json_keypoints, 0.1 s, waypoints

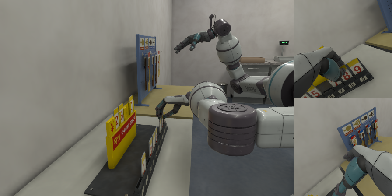R 519 -588 445, 72 37 -58, 43 -90 -5, 119, tips 21 -14 152, 30 130 154, 6 130 155. L 669 -352 94, 37 -13 -92, -88 28 -40, 0, tips 25 -65 146, 31 -82 157, 6 -82 154. Camera 820 615 482, -5 -96 -27, -100 6 -2
{"right": {"points": [432.4, -633.2, 514.9, 489.4, -525.7, 448.4, 548.5, -651.2, 441.3], "thumb": [21.3, -13.5, 151.9], "index": [30.0, 129.6, 153.6], "middle": [5.7, 130.2, 154.5]}, "left": {"points": [624.5, -337.1, 204.7, 660.6, -349.7, 90.5, 678.1, -355.2, 98.4], "thumb": [25.2, -64.9, 146.3], "index": [30.7, -81.7, 156.7], "middle": [6.1, -82.5, 154.1]}}

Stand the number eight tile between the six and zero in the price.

{"right": {"points": [432.5, -633.2, 514.9, 489.4, -525.7, 448.4, 548.6, -651.2, 441.2]}, "left": {"points": [629.3, -337.0, 255.6, 665.6, -349.5, 141.4, 683.1, -355.0, 149.4], "thumb": [27.3, -79.6, 137.7], "index": [30.2, -73.0, 154.9], "middle": [6.1, -78.6, 152.7]}}
